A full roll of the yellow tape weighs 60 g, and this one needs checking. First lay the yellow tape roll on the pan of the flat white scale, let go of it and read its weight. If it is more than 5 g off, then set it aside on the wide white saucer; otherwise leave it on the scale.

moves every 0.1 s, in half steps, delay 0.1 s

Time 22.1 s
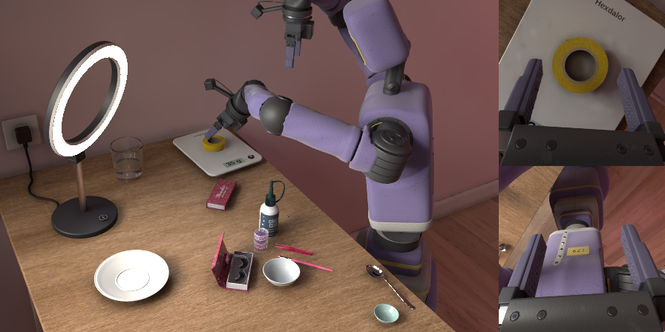C533 R527639581500600500526500596068e563618616 L479702601447579532552500585068e518652533

L497530501
L498522499
L498514499
L501506498
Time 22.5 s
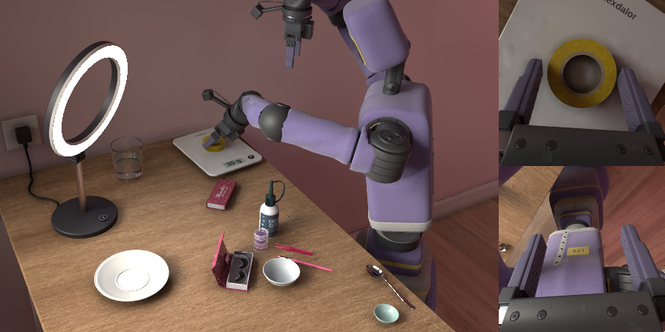C533 R527639581500600500526500596068e563618616 L478708602447579532552500585068e519656534

hold
hold
L504498498500498500494
hold
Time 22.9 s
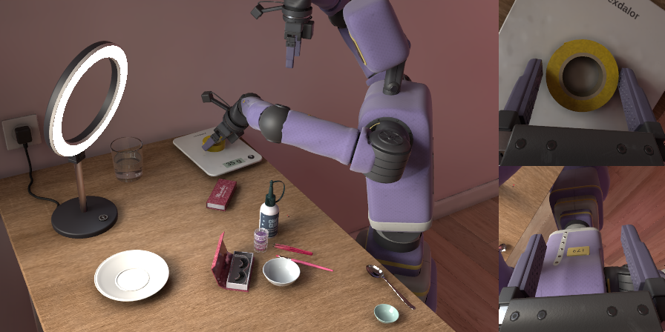C533 R527639581500600500526500596068e563618616 L478709602447579532552500586068e519656534

L502498497500500500494
hold
L502498497500500500494
hold
